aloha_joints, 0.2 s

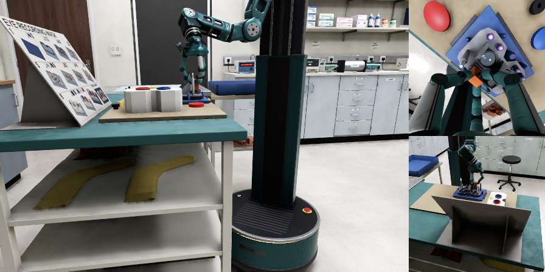R joints 45 14 91 41 -107 94, 387 -214 952, -1 0 -100, -61 -79 1, 23, tips 0 -20 152, 17 10 152, -17 10 152. Torso joints 836. Base. Camera 1328 317 1014, -86 -45 -26, -46 89 -1
[0.791, 0.244, 1.597, 0.721, -1.867, 1.645, 0.16, 0.000, -0.020, 0.152, 0.017, 0.010, 0.152, -0.017, 0.010, 0.152, 0.836, 0.000, 0.000, 0.000]

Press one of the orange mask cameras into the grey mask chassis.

[0.791, 0.243, 1.553, 0.716, -1.834, 1.610, 0.06, 0.000, -0.006, 0.145, -0.001, 0.000, 0.142, 0.002, -0.003, 0.141, 0.836, 0.000, 0.000, 0.000]
